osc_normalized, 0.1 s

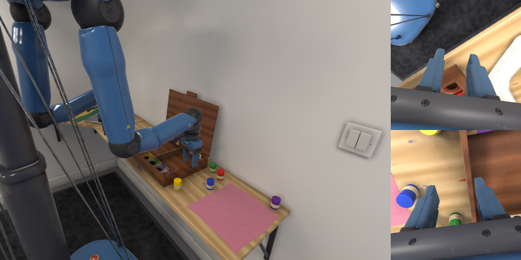R 433 -239 98, 0 1 -100, 20 98 1, 54. L 333 265 126, 0 0 -100, 84 55 0, 34. Base. Camera -229 -745 627, 74 54 -40, 61 -79 5

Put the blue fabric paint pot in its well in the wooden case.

[0.014, -0.167, -0.005, 0.000, 0.000, 0.000, -0.23, 0.000, 0.000, 0.000, 0.000, 0.000, 0.000, 0.27, 0.000, 0.000, 0.000]
